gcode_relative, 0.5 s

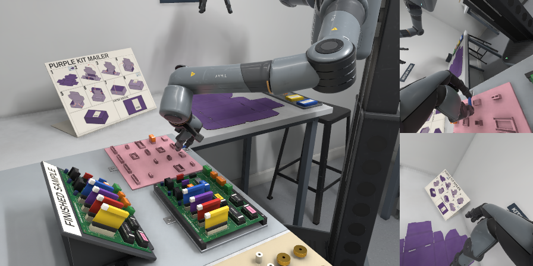R 507 -196 1239, 0 0 -100, 100 0 0, 96, tips 17 -13 122, 29 106 123, 6 107 125, -18 107 121. L 462 366 901, 40 -20 -89, 30 95 -8, 6, tips 16 -30 124, 25 -60 125, 6 -44 68, -13 -41 60. Base. Camera 159 1225 1342, 26 -88 -41, -96 -28 0

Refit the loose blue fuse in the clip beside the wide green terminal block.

T2 G91 G1 X-11.7 Y13.0 Z1.9 A12.7 B17.2 C28.5 S0.0
